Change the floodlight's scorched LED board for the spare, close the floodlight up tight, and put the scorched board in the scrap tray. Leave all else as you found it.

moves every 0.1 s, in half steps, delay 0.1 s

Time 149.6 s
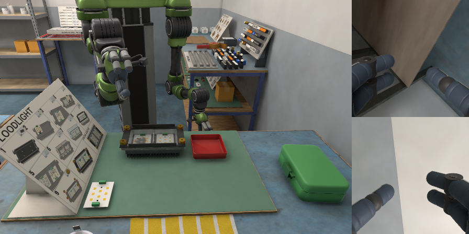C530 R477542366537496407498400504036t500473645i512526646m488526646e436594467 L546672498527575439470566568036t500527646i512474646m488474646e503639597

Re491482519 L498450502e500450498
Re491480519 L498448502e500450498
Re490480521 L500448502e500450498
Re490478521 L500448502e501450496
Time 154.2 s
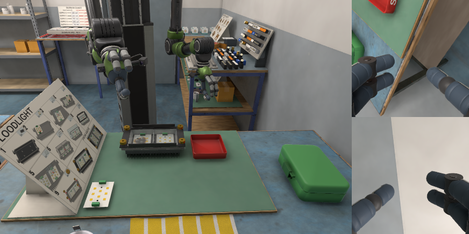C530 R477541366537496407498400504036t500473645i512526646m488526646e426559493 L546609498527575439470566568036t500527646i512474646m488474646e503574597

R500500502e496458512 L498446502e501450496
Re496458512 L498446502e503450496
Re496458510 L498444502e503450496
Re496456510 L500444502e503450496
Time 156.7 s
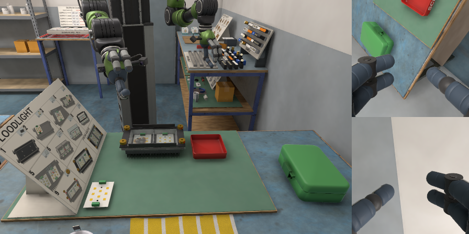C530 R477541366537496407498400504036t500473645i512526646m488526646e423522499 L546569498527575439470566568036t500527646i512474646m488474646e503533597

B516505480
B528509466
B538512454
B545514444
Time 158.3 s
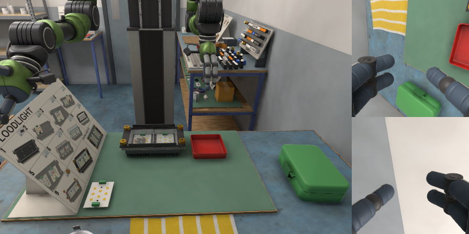C530 R420541335501496400500400504036t500473645i512526646m488526646e418522477 L533569433503574433497567574036t500527646i512474646m488474646e528533541

hold
hold
hold
hold
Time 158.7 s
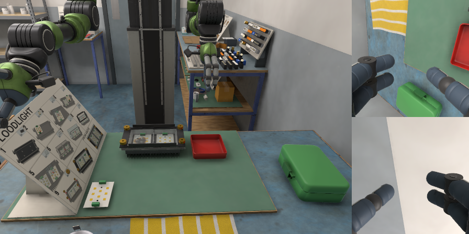C530 R420542333501497400500400503036t500473645i512526646m488526646e419522476 L533569431503575434497566575036t500527646i512474646m488474646e528533540

hold
hold
hold
R512514528510512500500 L494514499506526499500
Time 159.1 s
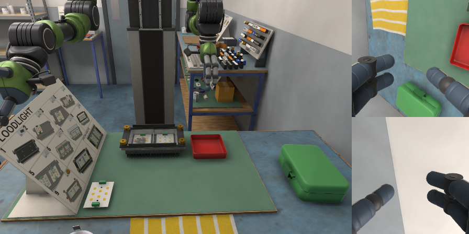C530 R420541334501496400500400504036t500473645i512526646m488526646e419522477 L533569432503575434497567575036t500527646i512474646m488474646e528533540

R521530558520526499500 L486530498514556498500
R530546588531538497500 L480546497523586496500
R532548601536546494500 L476554496526602492500
R535552607538550490500 L472558495527612486500
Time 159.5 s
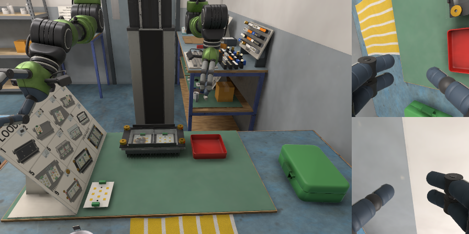C530 R423547344486510401498400490036t500473645i512526646m488526646e422525482 L530575431483580443525559577036t500527646i512474646m488474646e528534536

R535556609540552488500 L469562493525616482500
R535560609539550486500 L465562492522616477500
R535558607537550484500 L463562492519616473500
R533558609536550480500 L463562494511616469500
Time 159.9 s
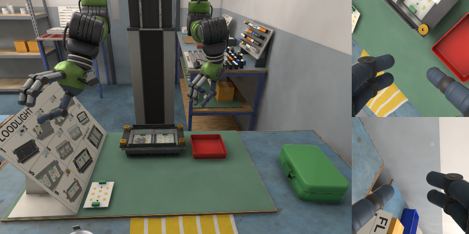C530 R429558363459534415485406470036t500473645i512526646m488526646e427527488 L524586430463590476576544548036t500527646i512474646m488474646e529534522

R533558609534552477500 L462562496507618469500
R533558609533552473500 L462562498501618468500
R535560609531550471500 L460560497495616469500
R533560607530550468500 L462558498490610472500
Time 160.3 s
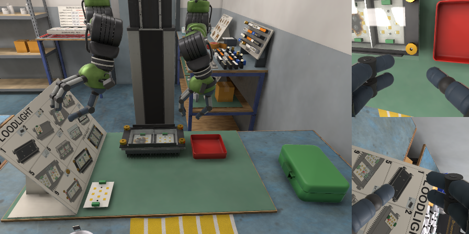C530 R434569382443555439461417460036t500473645i512526646m488526646e430527490 L518598429475597504595526485036t500527646i512474646m488474646e527533515

R533560607528550466500 L466554498488602476500
R531560607524550465500 L472546499487584482500
R531560607520550463500 L477534502488566488500
R529560608518550463500 L488520502491538494500
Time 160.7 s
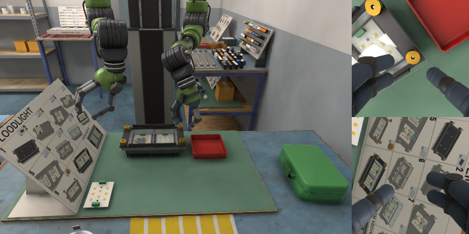C530 R440580401442575467435434464036t500473645i512526646m488526646e430528493 L512607428493599508572511432036t500527646i512474646m488474646e526533518

R529558606515550460500 L493508503494518497500
R529560606513550460500
R529562608509550459500
R529562608505550458500
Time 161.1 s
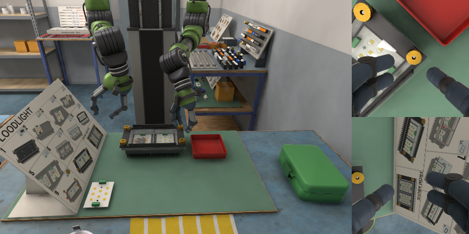C530 R446591420456589491413455483036t500473645i512526646m488526646e426531502 L511609428496600506563507423036t500527646i512474646m488474646e526534520

R527560608503548458500
R525558606499546459500
R524554599498544463500
R522548589495540469500
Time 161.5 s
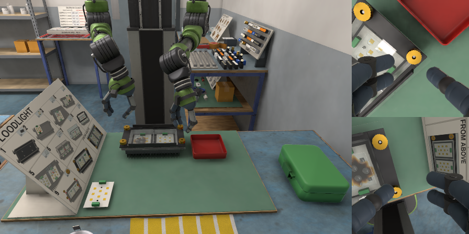C530 R451602439478598502403478509036t500473645i512526646m488526646e420534519 L511609428496600505564507423036t500527646i512474646m488474646e526534520

R517540572494532475500
R511524546495520483500
R504512523
hold
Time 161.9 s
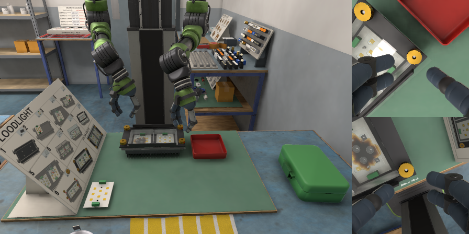C530 R454609451493600502404492527036t500473645i512526646m488526646e415533534 L511609429496600505564507423036t500527646i512474646m488474646e526534520

hold
R500498500500500500500
hold
hold
L501498504
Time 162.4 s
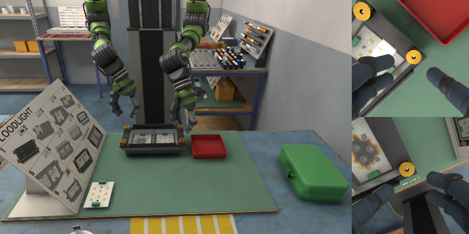C530 R454609451493600502404493528036t500473645i512526646m488526646e414533535 L511609428496600505564507423036t500527646i512474646m488474646e526534520

L501498504
hold
L500498502
hold
hold
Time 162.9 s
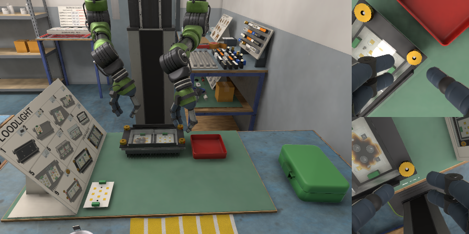C530 R454609451493600502404493528036t500473645i512526646m488526646e414533535 L511609429496600505564507423036t500527646i512474646m488474646e526534520

R500514500499500494500t500501500 L498512498494500497500t500499500
R501528496496500489500t500510497i500493498m500493498 L499526496491500494500t500489497i500507498m500507498
R499542496496500487500t500503500i500497500m500497500 L499540496491500492500t500496500i500503500m500503500
R498546498t500508498i500493499m500493499 L499546496493500495500t500491498i500507499m500507499
R500544500499500496500t500519492i500484495m500484495 L500544498t500481492i500516495m500516495
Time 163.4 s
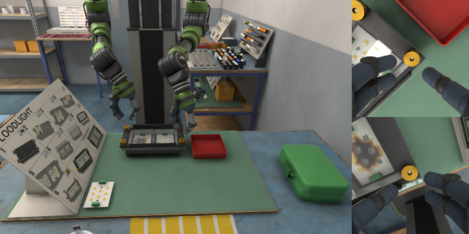C530 R454613450498600500404498528027t500479644i512523646m488523646e415533534 L511613428498600502564502423026t500521644i512478646m488478646e526534520

R500540500t500503500i500497500m500497500 L500540502t500502501i500500501m500500501
R500534502t500493503i500504502m500504502 L502534502t500508503
R500528502 L500530502
R502518502 L500520502
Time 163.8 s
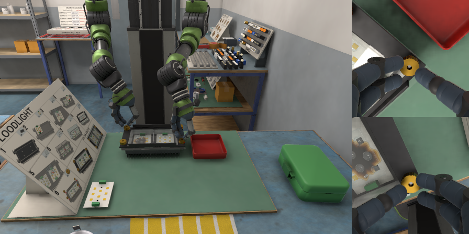C530 R454621450500600500404500528015t500484643i512517645m488517645e416533532 L511620427500600500564500423018t500517644i512482646m488482646e525533518

L500508502
R500502502 Lt500501500
hold
hold
L500500502
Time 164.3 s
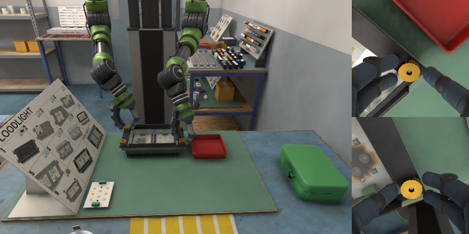C530 R454623450500600500404500528027t500477645i512521647m488521647e416534531 L511623427500600500564500423028t500523646i512479647m488479647e525533517

L498500502
hold
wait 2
Rt500504500i500496500m500496500 Lt500495500i500504500m500504500
Rt500505500i500495500m500495500 Li500505500m500505500
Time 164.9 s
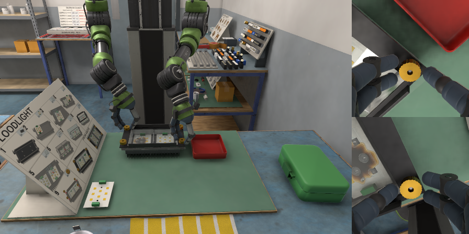C530 R454623450500600500404500528027t500477645i512521647m488521647e416534531 L511623427500600500564500423028t500523646i512479647m488479647e525533516

Ri500495500m500495500 Lt500495500i500505500m500505500
Ri500498500m500498500 Lt500499500i500501500m500501500
Rt500504499i500498499m500498499 Lt500495498i500502499m500502499
Rt500509496i500493497m500494497 Lt500490496i500506497m500506497
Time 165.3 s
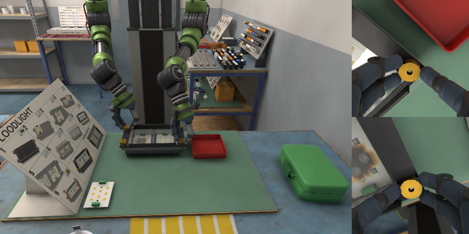C530 R454623450500600500404500528017t500482645i512516646m488516646e416534531 L511623427500600500564500423018t500518645i512483646m488484646e525533516

Rt500515494i500489496m500489496 Lt500493497i500504498m500504498
Rt500514494 Li500504499
R500498502500492500500t500514494i500489496m500489496 L500498502500492500500t500492497i500505499m500504499
R500498502500452500500 L499498504500452500500t500490496i500506498m500506498
R500498502500408500500 L499498504500406500500
R500498502500376500500 L499498504500374500500t500489496i500507497m500507497
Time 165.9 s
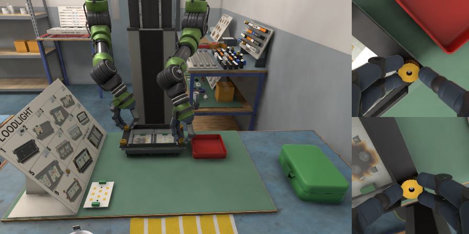C530 R454623450500600500402500520015t500483644i512516646m488515646e416534530 L511623427499600500570500429016t500518645i512484646m488484646e524533515

R500498502500362498500 L500498502500362498500t500487495i500508497m500508497
R498498502502360498500 L498496502500360498500t500486495i500509497m500509497
R498496502502358498500 L500496502502358498500t500485494m500509497
R500498502502360500500 L499496504502358500500
